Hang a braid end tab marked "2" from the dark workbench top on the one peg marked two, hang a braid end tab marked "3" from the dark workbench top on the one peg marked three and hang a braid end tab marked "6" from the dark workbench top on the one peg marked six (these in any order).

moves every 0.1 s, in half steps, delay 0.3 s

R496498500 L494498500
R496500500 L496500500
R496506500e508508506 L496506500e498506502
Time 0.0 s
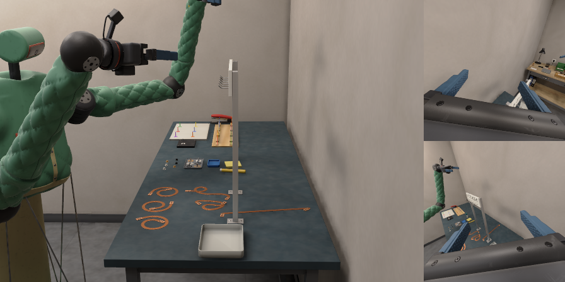C516 R462535543565515574576487436110e351623534 L516499753562515423422519441110e443603836

R496516498e508518506 L496516500e496516504
R496526498e508528504 L494526498e496526504
R496534500e508536506 L494534498e498534502
R496544500e506544504 L494542500e502548498
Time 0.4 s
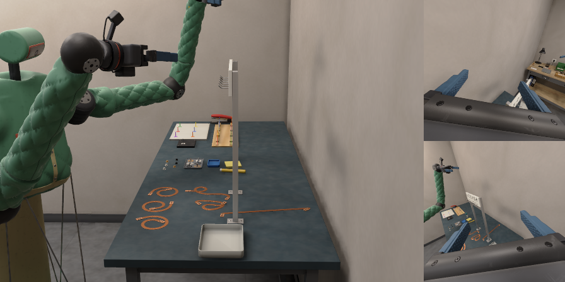C516 R462536544565515574576488436110e351624534 L516500753562515423422519441110e443604836

R496552500e504550504 L496552500e508560492
R494554500e504552504 L496552500e510564490
R496544500e506544506 L496544500e504548496
R494532500e508534506 L494534500e502538498
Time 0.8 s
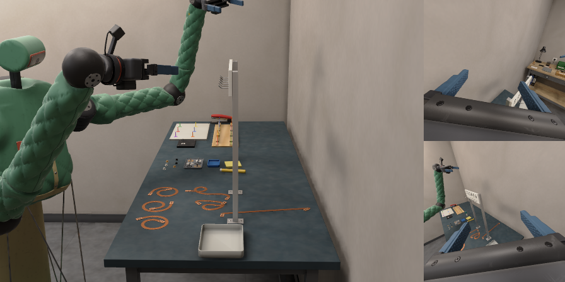C516 R462545543565515574576488436110e351631534 L515509753562515423422519441110e444612836

R494526500e508530504 L492528500e500532500
R494534500e508536504 L494532500e498536502
R496540500e508540504 L496538500e498540504
R498542500e508544506 L498542500e498544502
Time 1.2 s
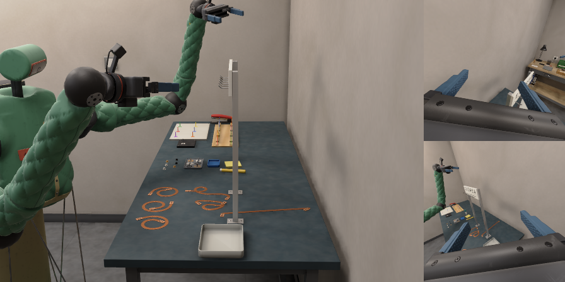C516 R462554543565515574576488436110e351641534 L516519753562515423422519441110e445623834

R498544500e508546506 L496546500e500548500
R496544500e506546504 L496544500e500548500
R494544500e506546504 L494542500e500546500
R494542498e506544504 L494542500e498546502
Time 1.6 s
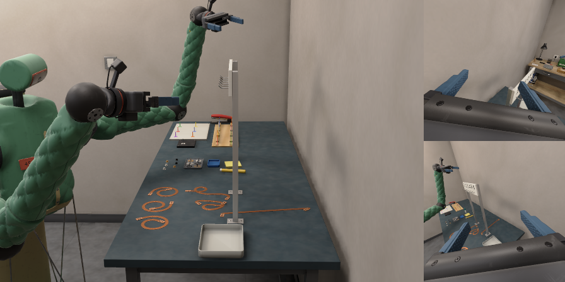C516 R462563543565515574576488436110e351649534 L516528753562515423422519441110e445632834

R496542500e508544506 L496542500e498546502
R496540500e508542504 L496540500e498542502
R498542500e508542504 L496540500e500544500
R496544500e506544504 L494544500e502548498
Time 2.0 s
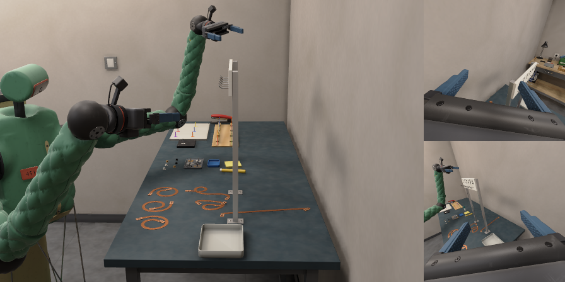C516 R462573543565515574576488436110e351659534 L515538753562515423422519441110e445641834

R496540500e506542504 L496538498e500542500
R496540500e506542504 L496540500e500542500
R496538500e508540504 L496538500e498542502
R496542500e508544504 L496544500e500548500
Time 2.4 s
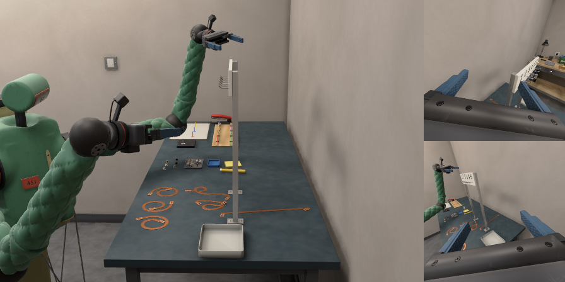C516 R462582543565515574576488436110e351669534 L515547753562515423422519441110e445651834

R496542500e508544504 L496540500e498544502
R496538498e508540504 L496536500e492534510
R496528500e510532506 L494526500e486522514
R496516500e508522506 L494516500e490516510
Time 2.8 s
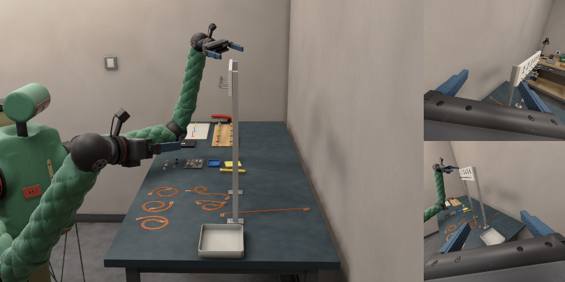C516 R462591543565515574576488436110e351678534 L515556753562515423422519441110e445660834

R496506500 L496506500e498510500
hold
hold
hold
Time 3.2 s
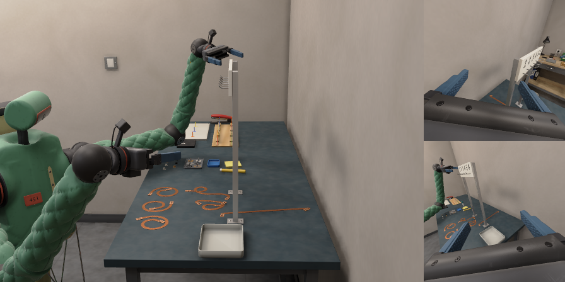C516 R462597543565515574576487436110e352685534 L515562753562515423422519441110e443665836

R486506516498504502500
R472514532496506506495
R456524550492510508500
R446530564490514510491
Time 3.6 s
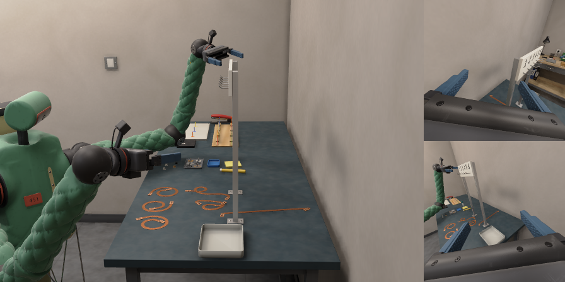C516 R462597543565515574576488436110e352685534 L516562753562515423422519441110e443665836

R440538574490516512500
R438538580490516514496e458532482
R440540582490514516500e462530486
R438542584490516516496e464520486
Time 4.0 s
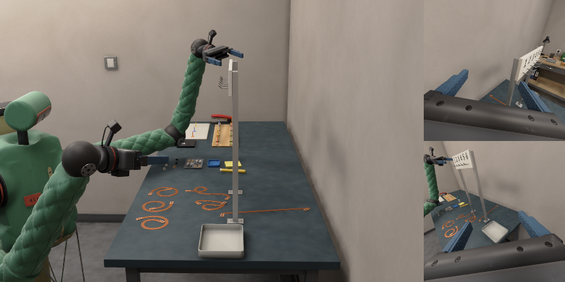C516 R454602553569522569572488431101e344692531 L515562753562515423422519441110e443665836

R442542584490516516500
R448542584490516518495
R454544588492516518500
R458544590492516516496
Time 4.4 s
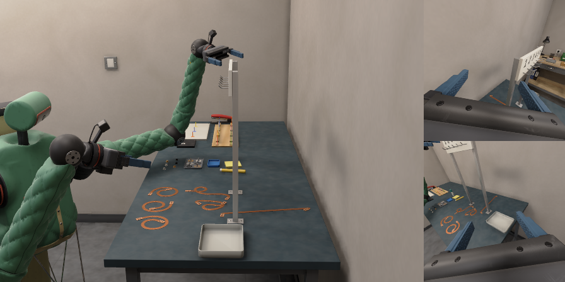C516 R441612572575536556563491423093e334697526 L516562753562515423422519441110e443665836

R464544592492516516500e506490500
R468546594492518518495e518484504
R476546596494518518500e528480508
R484546596494518518495e538476512
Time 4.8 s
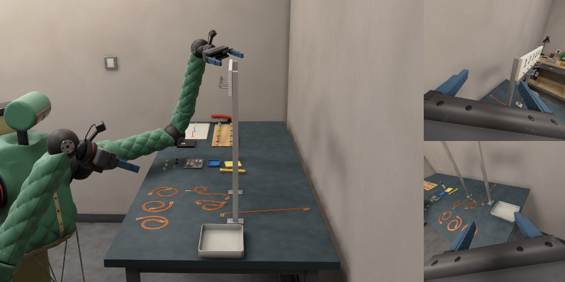C516 R432622590576548544554492416084e329696523 L515562753562515423422519441110e443665836

R490546596496518518500e554474522
R496548600496518518496e566474530
R504544596496518516500
R512544596496518516495
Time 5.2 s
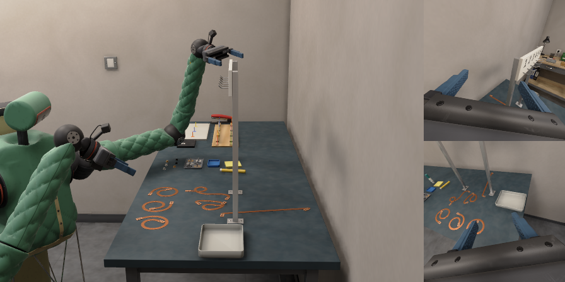C516 R428631608575558533544494410074e334691525 L515562753562515423422519441110e443665836

R518544594498518516500
R526544596498516514496
R534542594498516514500e576460552
R538540590498516512496e566444548
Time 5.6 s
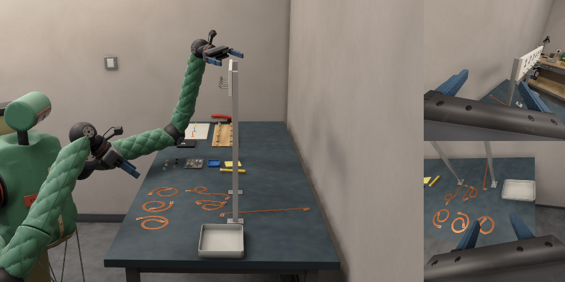C516 R430642630570569520531496405065e347685531 L516562753562515423422519441110e442665837

R542540588500516512500e568454556
R546540586500516512496e568460560
R552540584500516512500e570468568
R552534580500514510496e564464568
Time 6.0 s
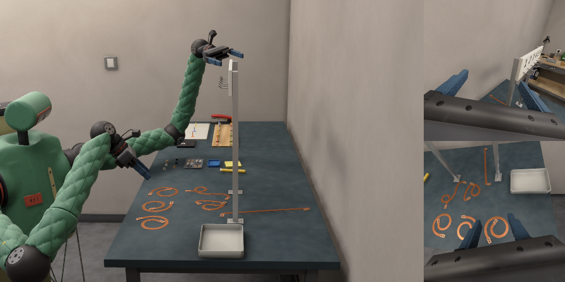C516 R436651648565575512520497402057e363676542 L516562753562515423422519441110e442665837

R552532578502514508500e560474570
R550528570502512506500
R542526558502510506500
R534520548502508506497
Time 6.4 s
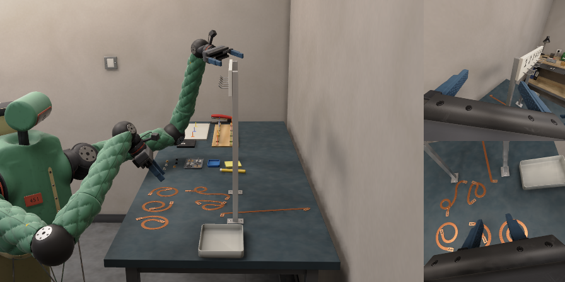C516 R449660668559581504508499400049e376667555 L516562753562515423422519441110e442664837

R526514540500508504500
R518510530500506502500
R510504518
hold
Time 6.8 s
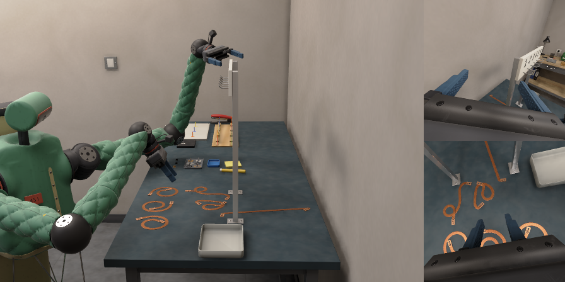C516 R457665678555583501502500400046e386665568 L516562753562515423422519441110e441664837

hold
hold
hold
hold
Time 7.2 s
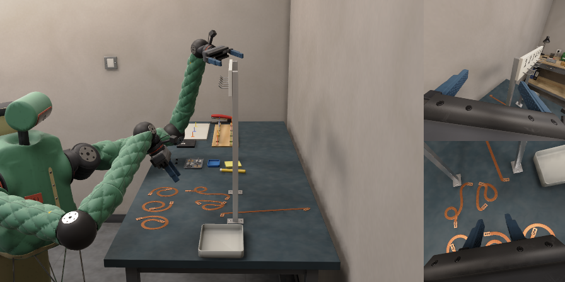C516 R460667683554584499499500400046e389665572 L515562753562515423422519441110e441664838

R496496500
R494494500
hold
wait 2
R506498496500508500500e504492506
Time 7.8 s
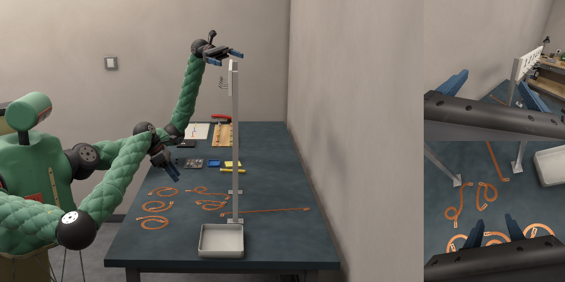C516 R459667683555584499499500400046e389664572 L515562753562515423422519441110e441664838

R514500492500516502497e504470508
R522504488500526502500e504452510
R526506486500532502500e504448512
R530506484500536502500e506446518
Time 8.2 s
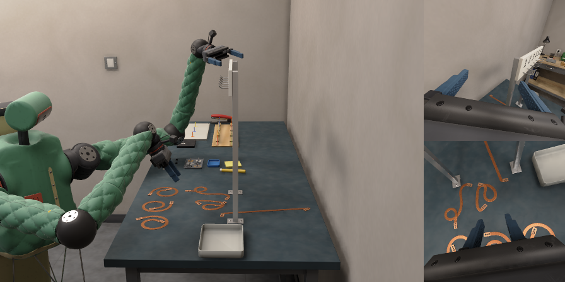C516 R460667682554584497495500400046e389664572 L515562753562515423422519441110e442664837

R534506482500538500497e506436524
R534508480500538500500e508438530
R534506480502540502500e506434532
R534506482502540502500e508442536
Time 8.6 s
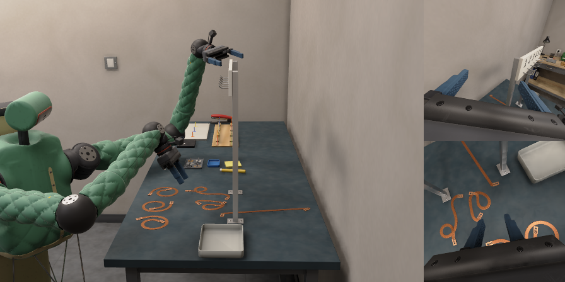C516 R467669679551585485472500404040e389652574 L515562753562515423422519441110e442664837

R532506482502538502496e510446542
R532508482500538502500e510450544
R532506482500540500500e510448550
R532506484502540500500e516472550
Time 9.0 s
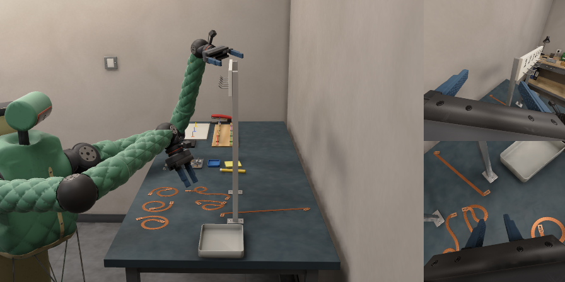C516 R475672675543586472446500416036e390638580 L515562753562515423422519441110e442664837

R532506484502540500497e520490550
R532508484502538502500e518482554
R532506484502538500500e518478558
R530504484502538500500e522496554
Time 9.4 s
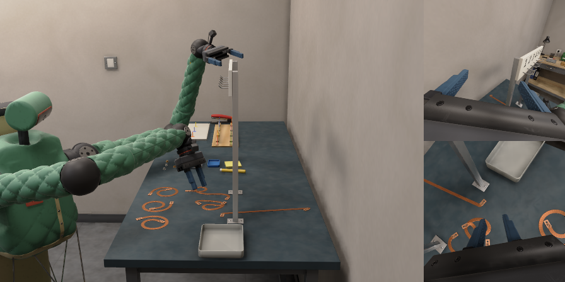C516 R482674672533586462424500435033e391627588 L515562753562515423422519441110e442664837

R530508484502540500496e524504556
R532508484502540500500e524508558
R532508486502540500500
R530512488502538500500
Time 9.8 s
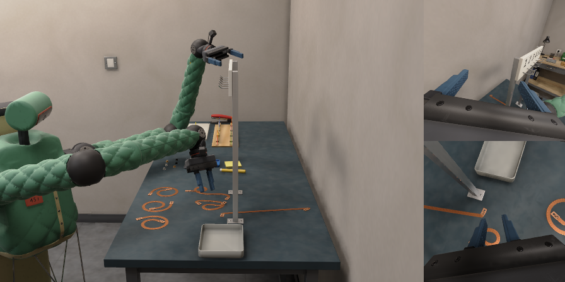C516 R489676669520587455409500458029e393623597 L515562753562515423422519441110e442664837

R528518486500538500500e526524560
R524522488500536498500e524522558
R522526490502534498497
R516536492502530500500
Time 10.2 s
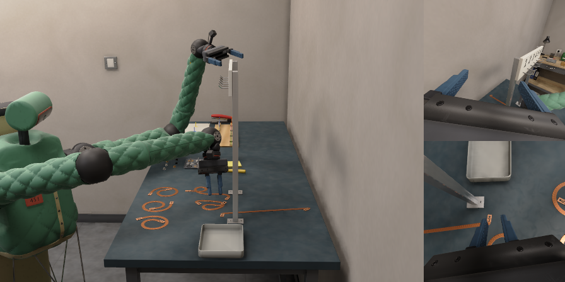C516 R496679666506588453401499486029e397625606 L515562753562515423422519441110e441664837

R510542496500524500500
R502540498500518500500
R498532498500512498500
R496520500
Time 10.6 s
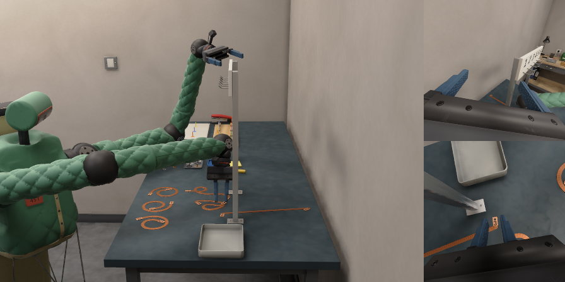C516 R501686664495588453400499509026e401630614 L515562753562515423422519441110e441664838

hold
hold
hold
R498498500
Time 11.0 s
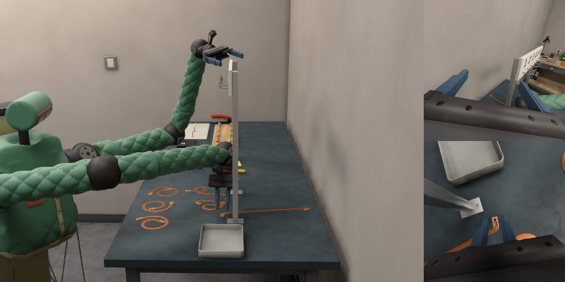C516 R501692664492588454401500517026e402634615 L515562753562515423422519441110e441664838

R498502500500502500500
R498506500
R496508500500502500500
R496506500500502500500
R498506500
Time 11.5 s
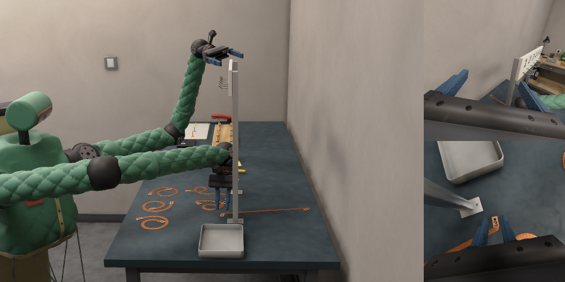C516 R502693664492588454401500517026e402635615 L515562753562515423422519441110e441664837

R498506500
R496508498
R496508498
R498508500
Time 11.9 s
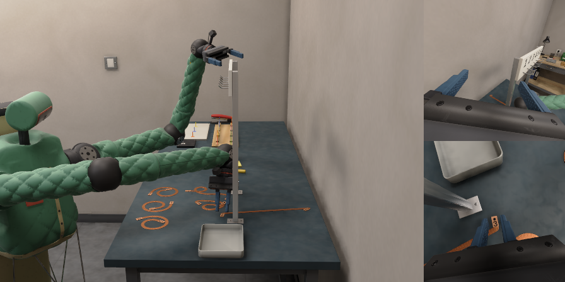C516 R502695664491588454402500518026e403636616 L515562753562515423422519441110e441664838

R498506500
R496506500 L496496500
R496506498
R496496500
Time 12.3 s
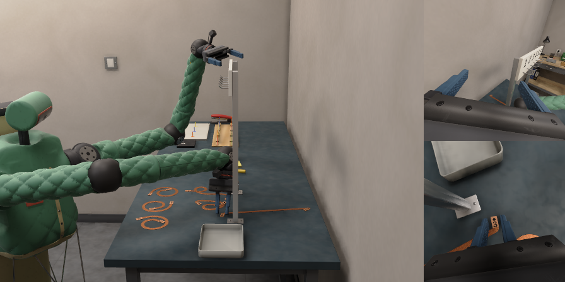C516 R502697664491588454402500518026e403637615 L515562753562515423422519441110e441664837

hold
hold
hold
hold
